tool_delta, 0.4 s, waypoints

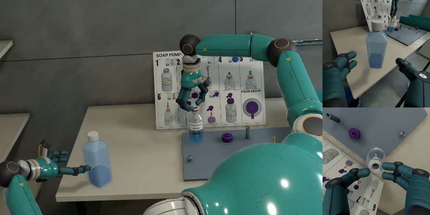R 54 819 1491, 1 100 0, -74 0 -67, 24, tips 0 -21 129, 12 20 131, -12 19 130. L -332 837 1223, 60 37 71, 76 1 -65, 90, tips 0 54 145, 12 -53 147, -12 -53 146. Base. Camera 1768, -4 48 88, 100 7 0

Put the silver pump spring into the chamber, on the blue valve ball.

R506506478500495494499t500500500i500500500m500499500 L500500500500500500501t500501500i500500500m500500500 B500500500
